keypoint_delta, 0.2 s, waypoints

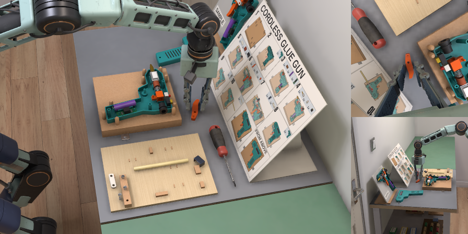R 83 1025 1001, 0 100 0, -100 0 6, 26. Base. Camera 1880, 2 73 68, 100 -3 0

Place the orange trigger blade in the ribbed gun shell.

R500508500500500500500500500 B500500500
